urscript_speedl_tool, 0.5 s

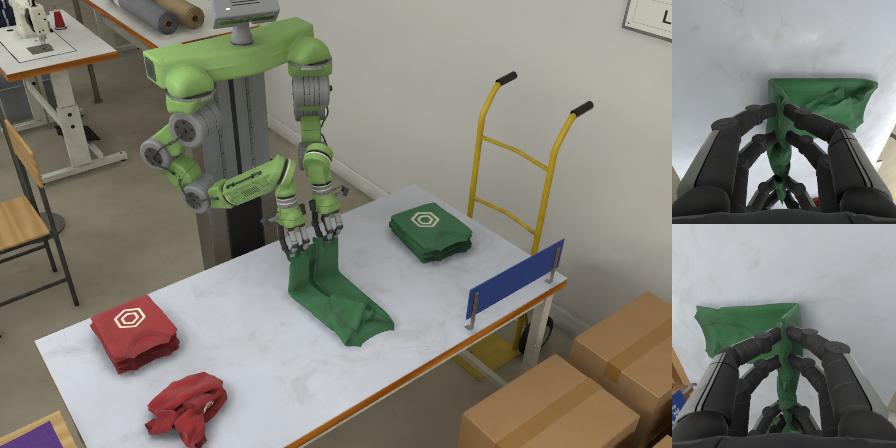R -127 1164 1547, 11 98 -17, -58 20 79, 1, tips 18 -8 146, 18 9 147, -18 10 147, -18 -9 145. L -27 1164 1619, 12 98 -16, 58 -20 -79, 2, tips 18 5 145, 18 -13 146, -18 -11 146, -18 8 146. Base. Camera 1322, 0 57 82, 100 1 0

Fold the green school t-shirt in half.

speedl(in_tool([-0.003, -0.113, -0.042, 0.12, 0.00, 0.01]), a=5) # right
rq_move(255) # right
set_thumb([0.000, 0.000, 0.000]) # right
set_index([0.000, 0.000, 0.000]) # right
set_middle([0.000, 0.000, 0.000]) # right
set_ring([0.000, 0.000, 0.000]) # right
speedl(in_tool([0.002, 0.113, -0.042, -0.12, 0.01, 0.00]), a=5) # left
rq_move(255) # left
set_thumb([0.000, 0.000, 0.000]) # left
set_index([0.000, 0.000, 0.000]) # left
set_middle([0.000, 0.000, 0.000]) # left
set_ring([0.000, 0.000, 0.000]) # left
set_base([0.000, 0.000, 0.000])
